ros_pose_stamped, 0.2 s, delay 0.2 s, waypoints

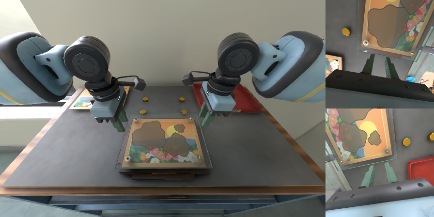R 478 -140 98, 1 6 -100, 100 1 1, 30. L 459 131 96, 0 -6 -100, -100 1 0, 30. Base. Head 0 44. Camera 221 0 395, 72 0 -69, 0 -100 0
right_pose: {position: {x: 0.4781, y: -0.1399, z: 0.0984}, orientation: {x: -0.703, y: -0.711, z: -0.027, w: 0.018}}
right_gripper: {position: 0.0296}
left_pose: {position: {x: 0.4588, y: 0.1306, z: 0.0962}, orientation: {x: 0.703, y: -0.710, z: 0.023, w: 0.021}}
left_gripper: {position: 0.0304}
base: {forward: 0.0000, left: 0.0000, turn_left: 0.000}
head: {pan: -0.001, tilt: 0.768}

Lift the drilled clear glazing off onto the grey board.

right_pose: {position: {x: 0.4399, y: -0.1496, z: 0.0890}, orientation: {x: -0.703, y: -0.710, z: -0.031, w: 0.028}}
left_pose: {position: {x: 0.4280, y: 0.1399, z: 0.0876}, orientation: {x: 0.703, y: -0.710, z: 0.026, w: 0.030}}
base: {forward: -0.0006, left: 0.0002, turn_left: 0.000}
head: {pan: -0.003, tilt: 0.768}
